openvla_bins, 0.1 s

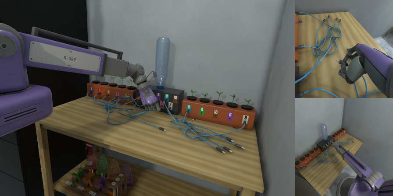R 47 65 1055, 26 74 62, 33 54 -78, 0, tips 18 37 105, 20 57 103, 7 32 70, -7 28 63, -17 31 56. Base. Camera 444, 5 -95 -30

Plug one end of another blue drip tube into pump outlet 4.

123 124 135 130 114 125 0 128 128 128 128 128 128 128 128 128 128 128 128 128 128 128 128 128 128
